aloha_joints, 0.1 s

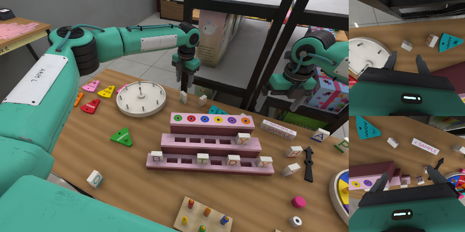R joints 95 37 -92 94 -86 91 -141, 626 -178 983, 0 0 -100, 30 -95 0, 110. L joints 94 24 -101 64 97 -83 17, 746 175 925, 0 1 -100, -38 -92 -1, 54. Torso joints 602. Base. Camera 132 24 1391, 64 21 -74, 31 -95 0
[1.634, 0.411, -1.768, 1.116, 1.685, -1.446, 0.300, 0.49, 1.653, 0.645, -1.604, 1.633, -1.509, 1.586, -2.464, 1.00, 0.602, 0.000, 0.000, 0.000]

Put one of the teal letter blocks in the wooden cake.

[1.610, 0.400, -1.779, 1.101, 1.676, -1.417, 0.062, 0.49, 1.653, 0.645, -1.604, 1.633, -1.508, 1.586, -2.464, 1.00, 0.602, 0.000, 0.000, 0.000]
